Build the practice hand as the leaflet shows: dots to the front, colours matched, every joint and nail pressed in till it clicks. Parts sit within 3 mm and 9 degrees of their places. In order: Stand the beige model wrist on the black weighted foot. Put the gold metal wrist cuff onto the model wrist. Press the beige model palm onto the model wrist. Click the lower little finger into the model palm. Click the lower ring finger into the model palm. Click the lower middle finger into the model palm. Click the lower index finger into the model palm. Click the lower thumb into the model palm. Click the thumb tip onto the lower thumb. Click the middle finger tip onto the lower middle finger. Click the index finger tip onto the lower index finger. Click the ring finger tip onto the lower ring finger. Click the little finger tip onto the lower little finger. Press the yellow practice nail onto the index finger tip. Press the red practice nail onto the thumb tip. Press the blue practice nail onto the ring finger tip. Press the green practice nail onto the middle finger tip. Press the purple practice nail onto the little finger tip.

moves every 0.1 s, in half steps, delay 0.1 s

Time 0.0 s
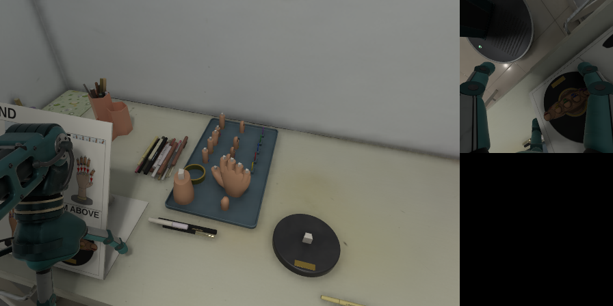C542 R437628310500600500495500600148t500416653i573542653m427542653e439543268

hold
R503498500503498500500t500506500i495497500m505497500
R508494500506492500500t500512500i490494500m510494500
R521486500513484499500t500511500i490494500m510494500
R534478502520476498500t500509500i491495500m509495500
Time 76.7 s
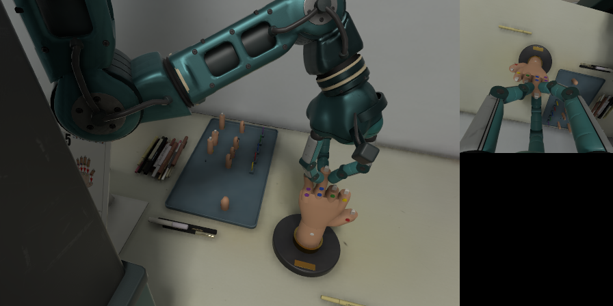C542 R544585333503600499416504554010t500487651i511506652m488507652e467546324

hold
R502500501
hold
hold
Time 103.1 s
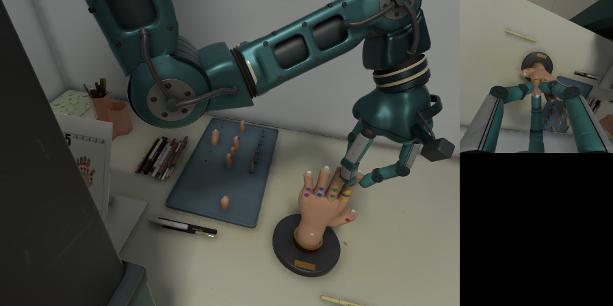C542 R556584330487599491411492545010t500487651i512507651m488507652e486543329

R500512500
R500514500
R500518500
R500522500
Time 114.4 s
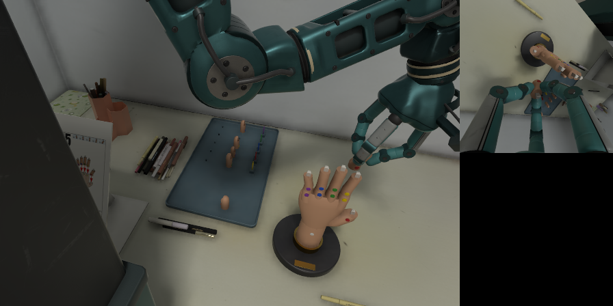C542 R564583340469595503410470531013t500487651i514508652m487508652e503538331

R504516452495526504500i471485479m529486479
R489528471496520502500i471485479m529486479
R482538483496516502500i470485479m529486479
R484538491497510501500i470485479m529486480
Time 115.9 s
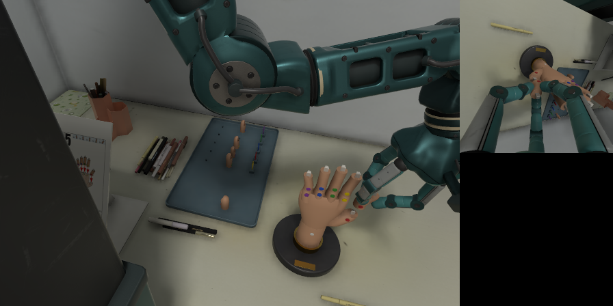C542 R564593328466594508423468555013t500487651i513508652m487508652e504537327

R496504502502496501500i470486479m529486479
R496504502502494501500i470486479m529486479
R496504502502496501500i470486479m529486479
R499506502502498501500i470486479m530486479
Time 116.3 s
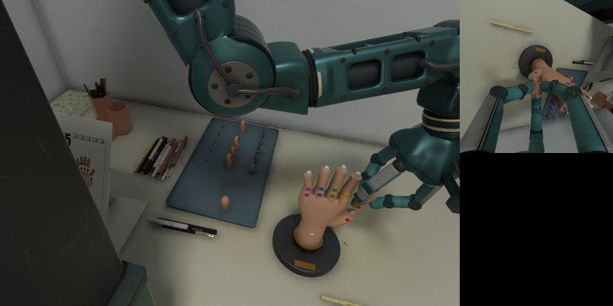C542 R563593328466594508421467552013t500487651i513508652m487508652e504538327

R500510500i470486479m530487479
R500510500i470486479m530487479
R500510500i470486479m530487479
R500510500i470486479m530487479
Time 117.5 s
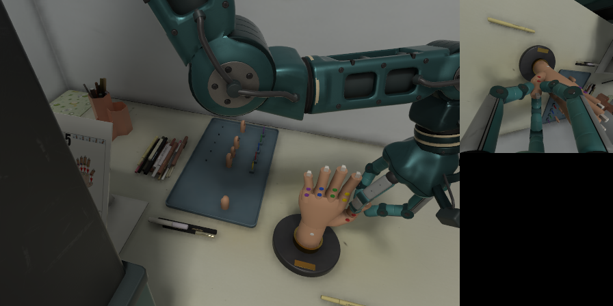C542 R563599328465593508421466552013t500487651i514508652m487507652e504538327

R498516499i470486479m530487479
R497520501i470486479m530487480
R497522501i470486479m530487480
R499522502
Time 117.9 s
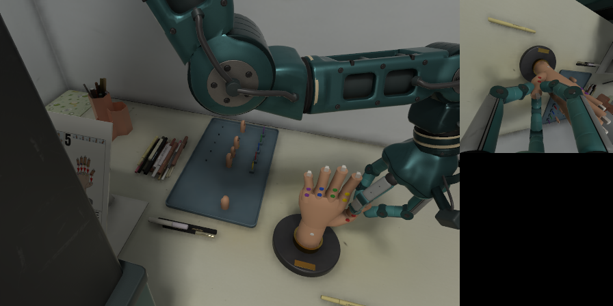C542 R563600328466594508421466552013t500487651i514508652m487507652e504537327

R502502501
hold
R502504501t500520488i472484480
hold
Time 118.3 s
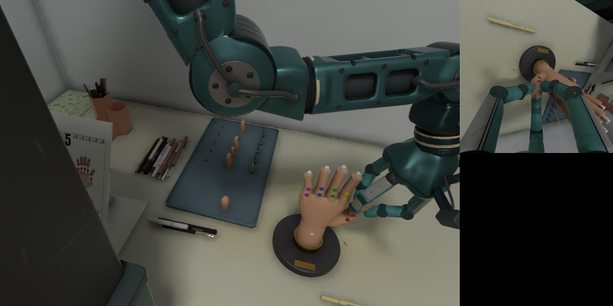C542 R563600328465593508421466552013t500487651i514508652m487507652e504537327

hold
hold
R502500501
hold
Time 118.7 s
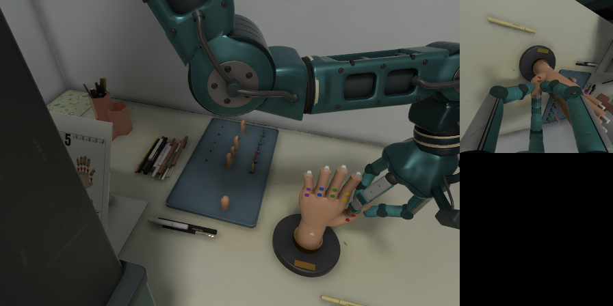C542 R563599328465593508421466552013t500487651i514508652m487507652e504537327

hold
hold
R500500500
hold
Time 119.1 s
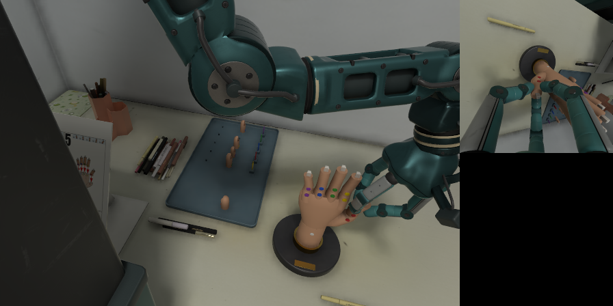C542 R563599328465593508421466552013t500487651i514508652m487507652e504538327

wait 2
Rt500517490i475486483m524486483
Rt500507496i489494494m511494494
Rt500499500i500500501m500500501
Rt500499500i501501500m499500500
Rt500499500i501501500m499501500
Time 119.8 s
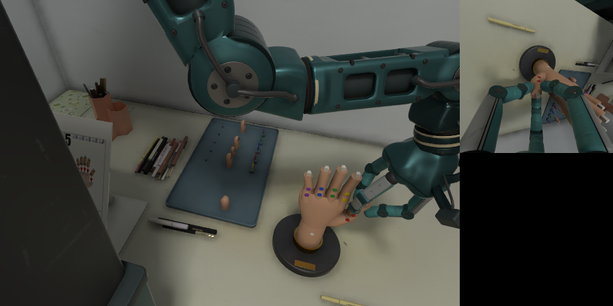C542 R563599328465593508421466552016t500485651i515509653m486508653e504538327

Rt500498500i501501499m499501499
Ri502501499m498501499
Rt500498499
Rt500499500
Rt500498500m498501500
Rt500498501i501500501m498501501
Rt500497501
hold
R503492499
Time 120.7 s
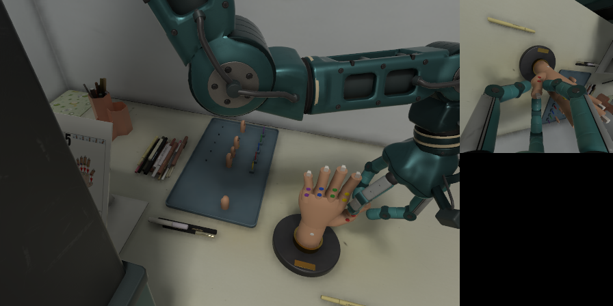C542 R563599328465593508421466552025t500480652i518511653m482511652e504538327

R505482498
R509458496
R509438492499504497500
R501428487500508496500
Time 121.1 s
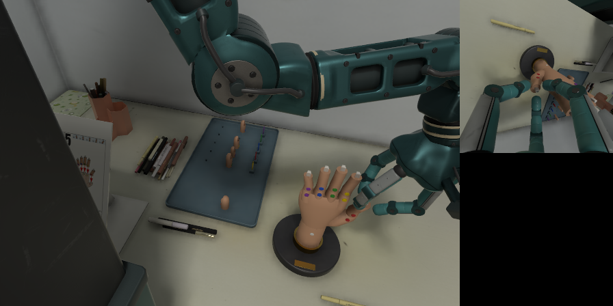C542 R565593328466594508421466552026t500479652i518511653m482511653e504537327

R488430484499510493500
R471438481500516491500
R455446482500520488500
R440460484501526487500
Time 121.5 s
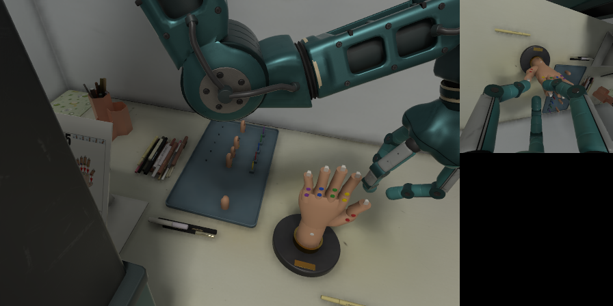C542 R561580324473596511425472559026t500479652i518511653m482511653e502538326

R427474491502528488500
R417492497502534488500
R412508505502538488500
R408528517503542490500
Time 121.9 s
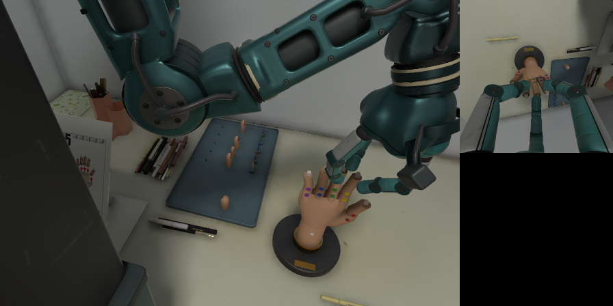C542 R547575323487598517437478574026t500479652i518511653m482511653e487543325

R405546529504546493500
R408564540505550496500
R414576546506554497500
R423584551505554498500
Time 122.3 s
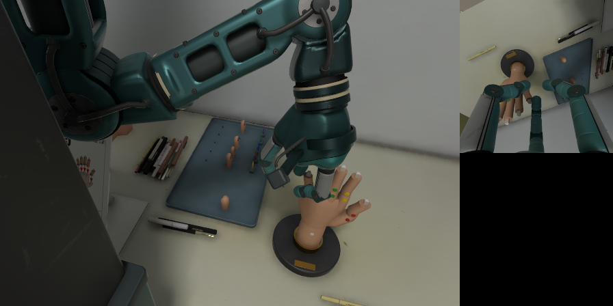C542 R528586329499597522464479591026t500479652i518511653m482511653e462545324

R432590556506554501500
R439594559508554502500
R445594561507554504500
R450588564505554507500
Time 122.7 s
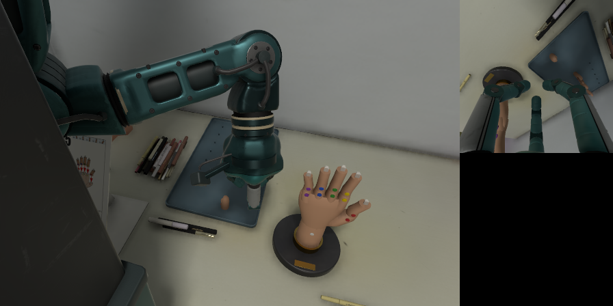C542 R514605341508596525501475597026t500479652i518511653m482511653e450543317

R455580567501552510500
R466564559499542511500
R477548544497532510500
R489532528499520506500
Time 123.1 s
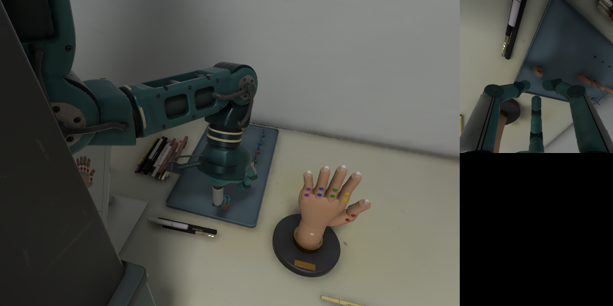C542 R505620353510597521534477591026t500479652i518511653m482511653e456544314

R497522514
R500514504501502503500
R501508503
hold
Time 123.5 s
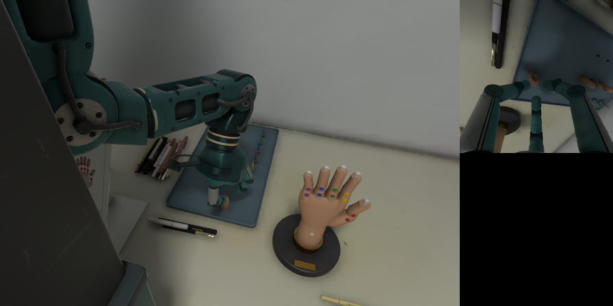C542 R504624355509598520540478589026t500479652i518511653m482511653e459545317

hold
R500500500
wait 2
R498506499t500499501i501501500m499500500
R497512501
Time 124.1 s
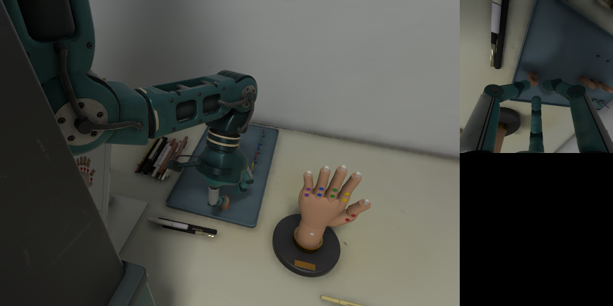C542 R504625356509598520540478589026t500479652i518511653m482511653e460545317

R497520501502502501500t500499500
R497526501
R497532498
R498530499
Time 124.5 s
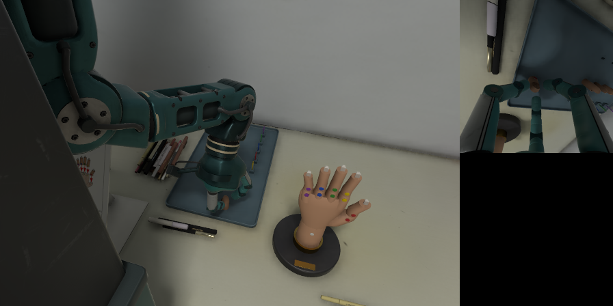C542 R503629356509597521541477588028t500478652i519511653m481511653e460545317

R500524500
R500514500
R500506500
hold
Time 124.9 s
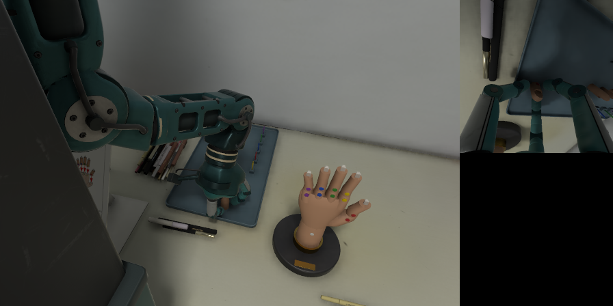C542 R503634355509597521541478588028t500478652i519511653m481511653e462545319

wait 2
Rt500504500i495497500m505497500
hold
Rt500504500i495497500
Rt500504500i495497500m505497500
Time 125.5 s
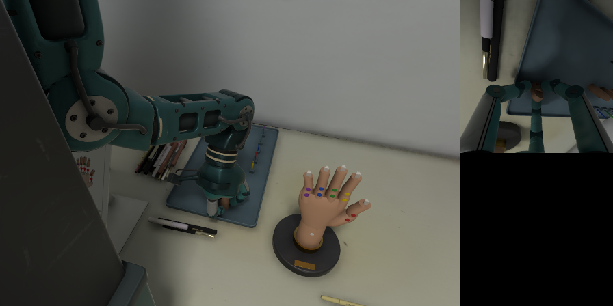C542 R503634356509597521541478588020t500481652i516509653m485509653e462545319

Rt500505500i495497500m503499500
Rt500504498i493496496m507496496
Rt500513493i482490488m518490488
Rt500520488i473485480m527484480
Rt500522487i473484480m527484480
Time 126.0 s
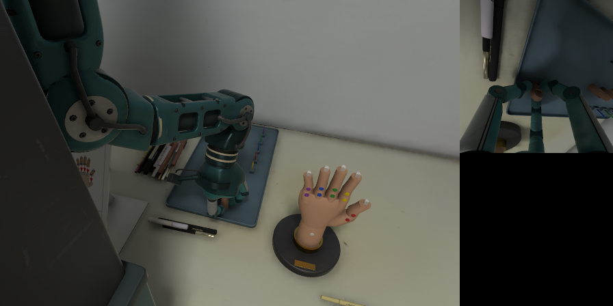C542 R503634355509597521541478588015t500483652i513507652m487508652e462545319

Rt500522487m526485481
hold
hold
R500488500
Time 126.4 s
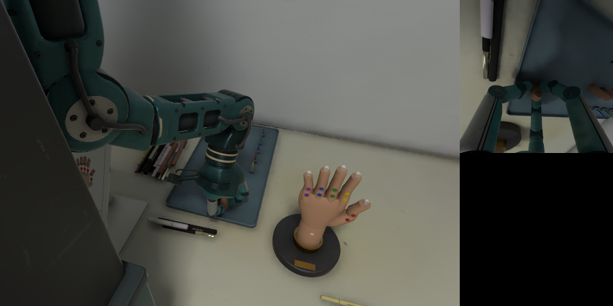C542 R503634356509597521541478588013t500484652i512507652m488507651e462545319

R501472498501498498500
R508450493500490496500
R518432489501480494500
R530422483500466491500
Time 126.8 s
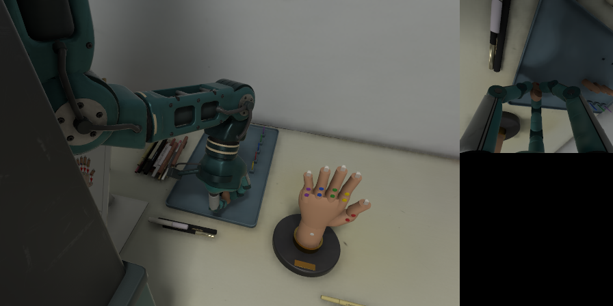C542 R504626355510597521536476590013t500484652i512507652m488507651e460545317

R542420478500454488500
R555414476496444486500
R564406477492438486500
R570400478488434489500
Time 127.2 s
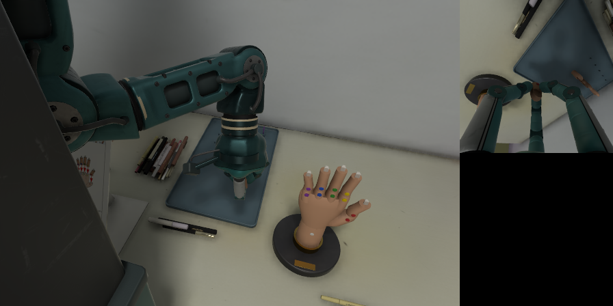C542 R514609350510597524502476597013t500484652i512507652m488507651e455544315

R574400480486434492500
R579404478485434494500t500522487i474484481m525485482
R585410477486436497500
R589418472487436499500
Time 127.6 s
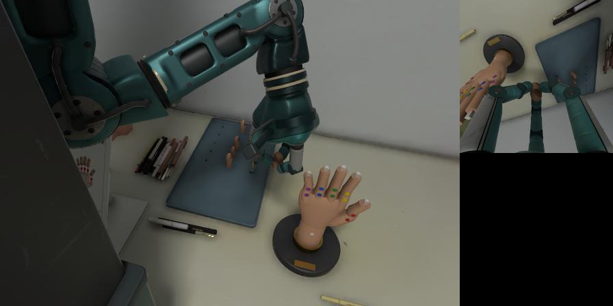C542 R529589346504598519456485589013t500484652i512507652m488507651e460545320

R594428468487434502500i474484481m525485482
R593446461487436502500i474484481m524484482
R592462456489438503500i475484481m524484483
R581482454493444505500i475484481m524484483
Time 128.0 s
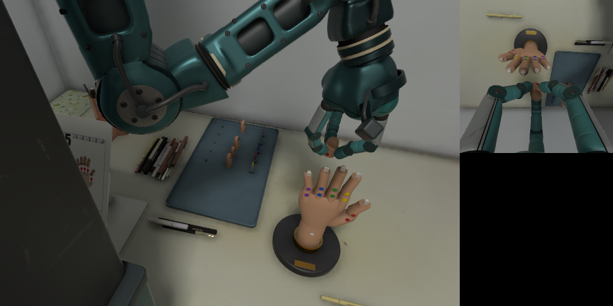C542 R548575339496599511422490561013t500484652i512507652m488507651e477545327

R570498457494452506500i475484481m524484483
R549518466495462504500i475484481m524484483
R534530473496470502500i475484481m524484483
R517544482499480502500i475483481m524484483
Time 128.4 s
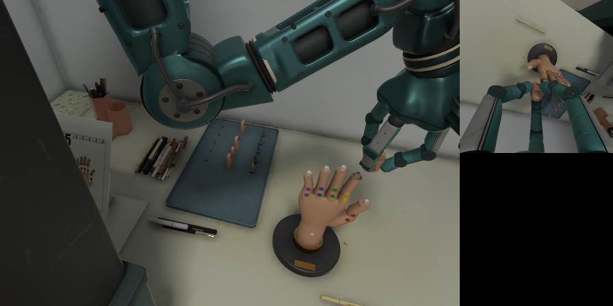C542 R561576330489599504406488533013t500484652i512507652m488507651e490542327

R509550489499486502500i475483481m524484483
R501542494i475483481m524484483
R502526497i475483481m524484483
R501514498i475483481m524484483
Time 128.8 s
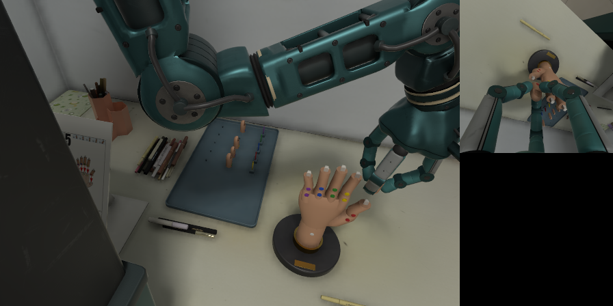C542 R563585328487599503404487525013t500484652i512507652m488507651e490542326

R500508500i475483481m524484483
Ri475483481m524484483
R499502502i475483481m524484483
R500502500500498500500i475483481m524484483
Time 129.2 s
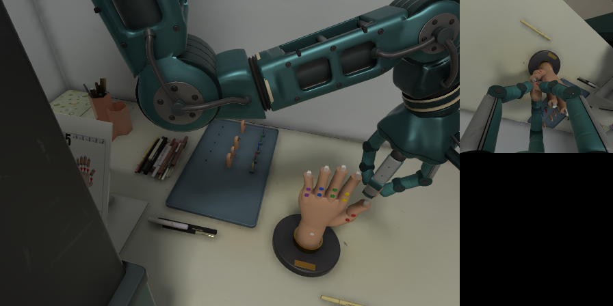C542 R563586328487599503404487525013t500484652i512507652m488507651e490543326

Rt500523486i475483481m524484482
Ri475483481m524484482
Ri475483481m524484483
Ri475483481m524484483
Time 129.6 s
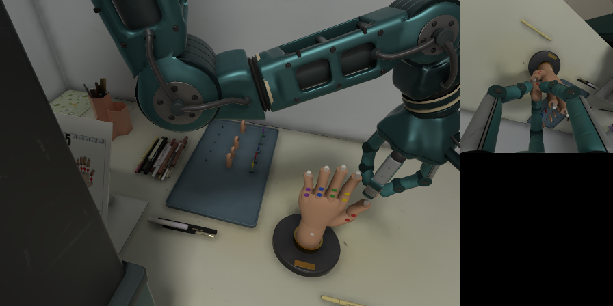C542 R563587328487599503404487524013t500484652i512507652m488507651e490543326

R497502501496500495500i475483481m524484483
R496506502492498491500i475483481m524484483
R496510502493498492500i475483481m524483483
R499510502i475483481m524483483
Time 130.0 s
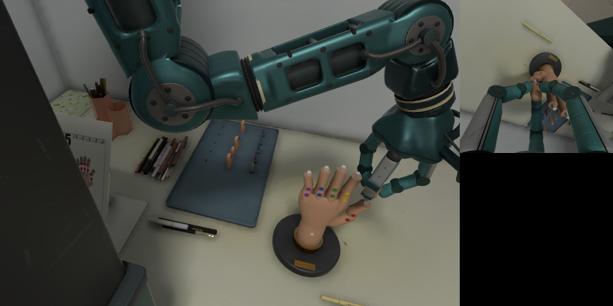C542 R563587328491600499403492524013t500484652i512507652m488507651e487543326

R500510500i475483481m524483483
R501510498i475483481m524483482
R501510498i475483481m524483482
R500510500i476483481m524483482
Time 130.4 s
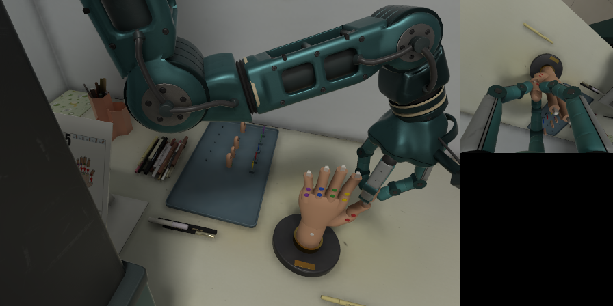C542 R563590328492600499403493524013t500484652i512507652m488507652e486543326

R499510502i476483481m524483482
R499510502i476483481m524483482
R500512500i476483481m524483482
R501512498i476482481m524483482
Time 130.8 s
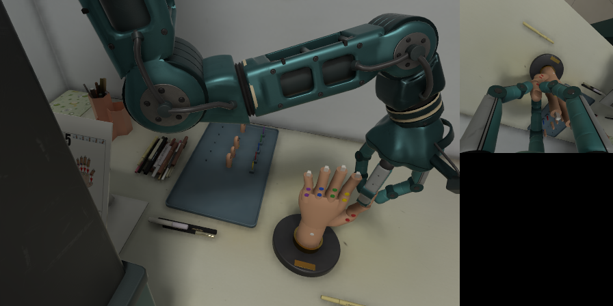C542 R563592328492600499403493524013t500484652i512507652m488507652e486544326

R500512500i476483481m524483482
R500512500i476483481m524483482
R498512499i476483481m524483482
R498516499i476483482m523483483
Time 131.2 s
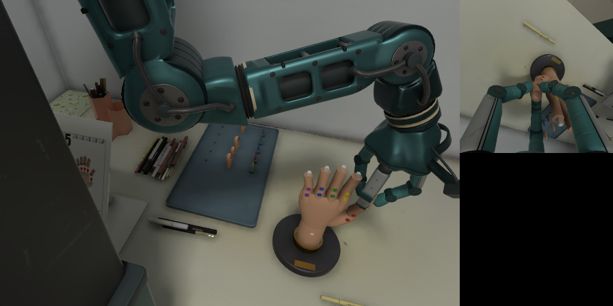C542 R563594328492600499403493524013t500484651i512507651m488507651e486544326

R498520499i476483482m523483483
R498522499i476483482m523483483
R498522499i476483482m523483483
Rt500521489i474485481m527485481
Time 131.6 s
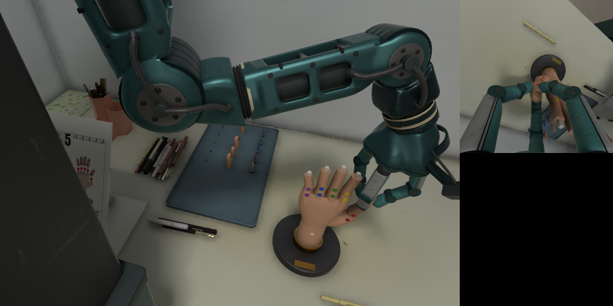C542 R563594328493600499403494524013t500484651i512507651m487507651e486544326

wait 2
R500510500t500511495i486492492m515492492
R500500500t500500499i499500500m501500500
R500500500t500500499i501500500m499500500
R500500500t500499500i501501500m499501500
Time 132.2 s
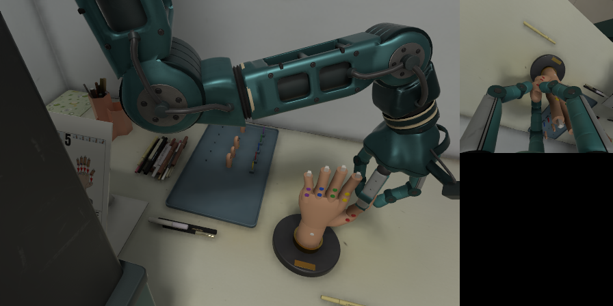C542 R563594328493600499403493524015t500483652i513507651m487508652e486544326

R500488500t500499500i501501500m499501500
R500472500
R502448501t500499499i500500499m500500499
R502432505
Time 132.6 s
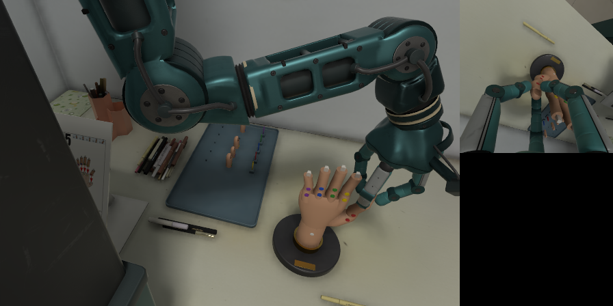C542 R563591328492600499403493524019t500481652i515508652m485509652e486544326

R503432511498500499500t500499500i502501500m498501500
R498444515498500499500t500499501i503502501
R487460527499496497500i503502501m497502501
R474474542501490498500t500499501
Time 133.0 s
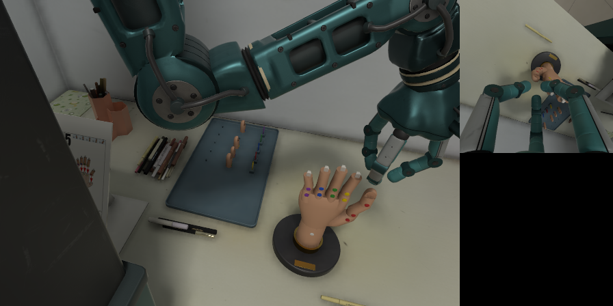C542 R563578330493600498403494524021t500480651i516509651m484509652e489543327

R454490561501480498500
R439504576501472498500
R425522584501466498500
R420534588504460498500
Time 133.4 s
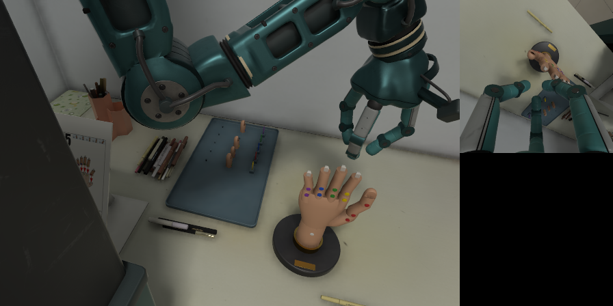C542 R555575342496600497401496511025t500479652i517510652m482510652e482544328

R416542588505458498500
R417548586504456500500
R418554584503456499500
R419558583503456499500
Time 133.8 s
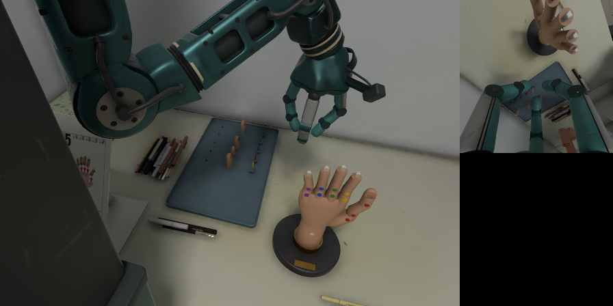C542 R538583360498600498402497482025t500479652i517510652m482510652e468545325

R420564581504456500500
R422568577504456500500
R424574574504458500500
R428578570504462500500
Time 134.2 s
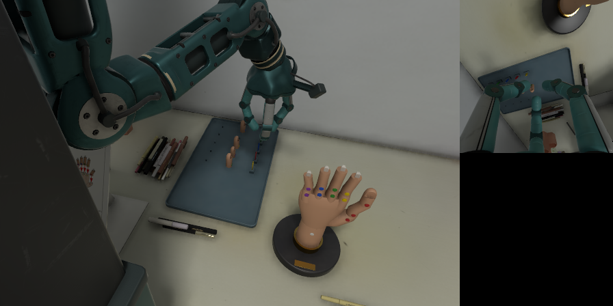C542 R521596376499600498412499452025t500479652i517510652m482510652e463545319

R440578558503468499500
R454574545503474499500
R472568530503482502500
R483560518503490502500
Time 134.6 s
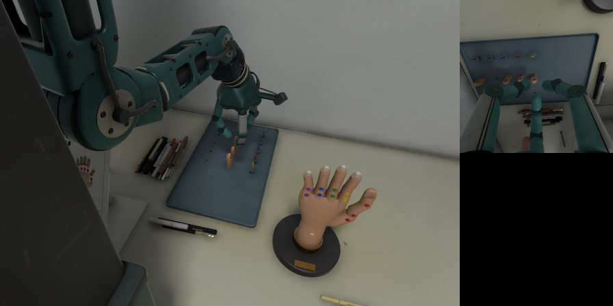C542 R509612388501600499426500432025t500479652i517510652m482510652e465545319

R492544509
R496528502
R500514500
R502508501
